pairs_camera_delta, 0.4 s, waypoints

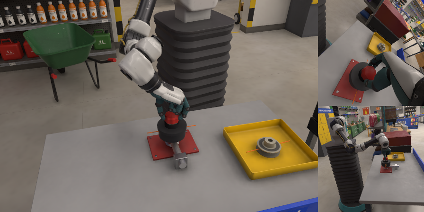R 41 31 855, 4 83 56, 99 -10 9, 37, tips 14 20 124, 23 73 125, 6 72 125, -10 43 56, -22 42 51. Base. Camera 638, -3 -83 -56

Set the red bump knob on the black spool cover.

position x=+0 y=+1 z=+0 rotation rx=+0.1 ry=+1.0 rz=+0.7 grip=-15 thumb thumb_x=+1 thumb_y=+28 thumb_z=-8 index index_x=-2 index_y=-15 index_z=-4 middle middle_x=+0 middle_y=-14 middle_z=-4 ring ring_x=+0 ring_y=-1 ring_z=+0 little little_x=+0 little_y=+0 little_z=+0 | base forward=+0 left=+0 turn_left=+0.0
